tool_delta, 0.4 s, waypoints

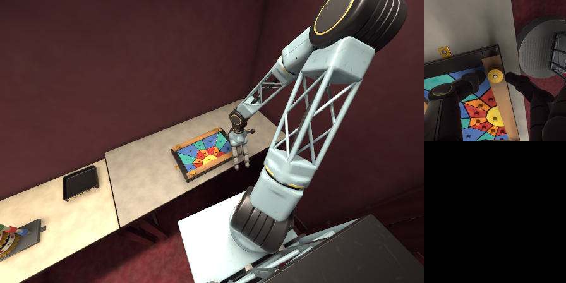R 133 788 556, 0 100 0, 23 0 -97, 35, tips 0 -30 176, 30 125 157, 0 28 178, -30 125 156. Base. Head -24 52. Camera 1705, 0 79 62, 100 0 0

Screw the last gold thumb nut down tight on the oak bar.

R499500501500500476499t500500500i500500500m500500500r500500500 B500500500
